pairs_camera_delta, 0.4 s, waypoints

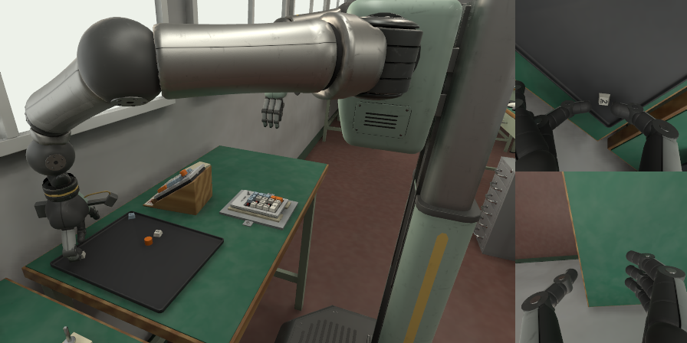R 67 -195 1173, -2 91 41, -38 38 -84, 72, tips 0 -45 145, 23 44 147, 0 44 147, -23 44 147. L -397 173 695, -5 87 49, 30 48 -83, 25, tips 0 22 129, 23 -102 129, 0 -20 131, -23 -102 130. Base. Camera 479, 3 -91 -41

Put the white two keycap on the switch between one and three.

R: position x=+0 y=+0 z=+0 thumb thumb_x=+0 thumb_y=+0 thumb_z=+0 index index_x=+0 index_y=+0 index_z=+0 middle middle_x=+0 middle_y=+0 middle_z=-1 ring ring_x=+0 ring_y=+1 ring_z=+1 | L: position x=+0 y=+10 z=+5 grip=-12 thumb thumb_x=+0 thumb_y=-5 thumb_z=+0 index index_x=+0 index_y=+0 index_z=+0 middle middle_x=+0 middle_y=+8 middle_z=+0 ring ring_x=+0 ring_y=-1 ring_z=-1 | base forward=+0 left=+0 turn_left=+0.0
